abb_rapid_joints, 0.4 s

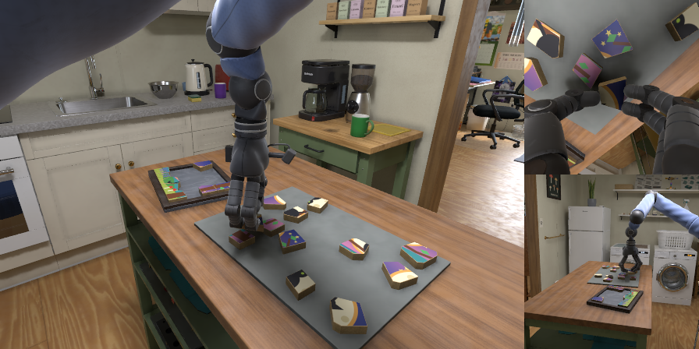R joints 126 32 -121 125 -66 19 -38, 611 -136 61, -2 -2 -100, -81 -59 3, 33, tips 0 -29 159, 15 27 160, -15 27 160. Torso joints 581. Base. Camera 259 -584 403, 60 70 -39, 76 -65 0
MoveAbsJ [125.5,32.3,-120.6,125.1,-66.2,19.3,-37.7], vmax, fine, tool0;
g_MoveTo 33.2;
Set_thumb [0.0,-28.5,158.5];
Set_index [15.2,27.3,159.8];
Set_middle [-15.2,27.1,159.6];
Set_torso [581.0];
Set_base [0.0,0.0,0.0];

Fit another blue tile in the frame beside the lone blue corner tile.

MoveAbsJ [124.4,21.4,-119.5,118.2,-62.8,20.8,-67.4], vmax, fine, tool0;
g_MoveTo 30.2;
Set_thumb [0.0,-26.4,157.5];
Set_index [15.2,26.3,159.8];
Set_middle [-15.2,26.1,159.7];
Set_base [-0.1,0.0,0.0];
